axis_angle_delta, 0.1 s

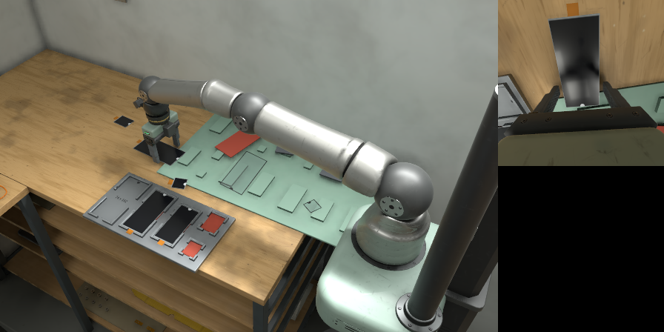R 756 -106 20, -5 0 -100, -9 -100 1, 84. Base. Camera -19 728 990, 36 -63 -69, -87 -49 -1

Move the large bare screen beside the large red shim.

position: 0.0 0.0 -0.4; rotation: -0.07 -0.86 0.51 0.1
base: 0.0 0.0 0.0
